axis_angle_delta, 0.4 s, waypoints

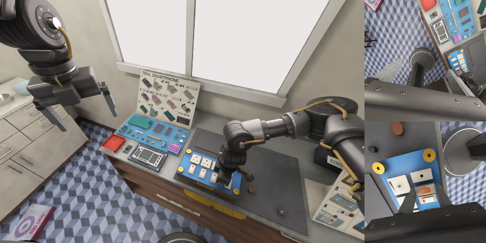R 403 -155 881, 0 -1 -100, -94 34 0, 46. L 380 259 1267, 0 0 -100, 48 -88 0, 110. Base. Camera 130 5 1533, 69 4 -72, 6 -100 0

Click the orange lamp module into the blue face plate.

right position: 0.0 0.0 -1.5; rotation: 0.70 -0.05 0.72 0.7; gripper: 3.8
left position: 0.0 0.0 0.0
base: 0.0 0.0 0.0
